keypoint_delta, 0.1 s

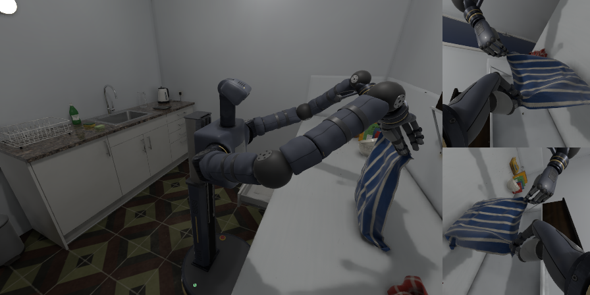R 525 253 525, 51 82 -25, 51 -5 86, 0, tips 15 44 123, 22 47 125, 8 52 127, -13 47 121, -27 49 110. L 624 252 727, 51 82 -25, 37 5 93, 0, tips 15 -41 124, 22 -53 126, 3 -46 125, -12 -47 122, -28 -49 109. Base. Camera 1525, -1 41 91, 100 1 0

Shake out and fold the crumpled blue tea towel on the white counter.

R483515508495503498499502506t506536479i497479489m497487493r500500500l500500500 L484514509495505500495505500t505462478i495527487m503509495r500500500l500499500
